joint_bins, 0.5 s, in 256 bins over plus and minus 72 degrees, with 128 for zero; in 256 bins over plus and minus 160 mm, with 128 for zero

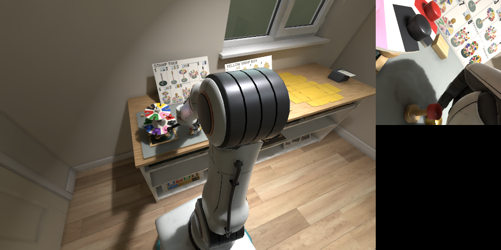R joints 12 5 133 -86 29 61, 522 -204 37, -14 -40 -91, 95 -33 0, 12, tips 21 42 177, 22 89 178, 9 62 105, -14 57 93, -30 56 84. Torso joints 400. Camera 13 120 688, 62 -31 -72, -44 -90 0

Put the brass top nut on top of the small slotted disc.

125 115 124 159 131 89 0 129 135 126 129 121 126 128 128 123 128 128 123 128 129 124 128
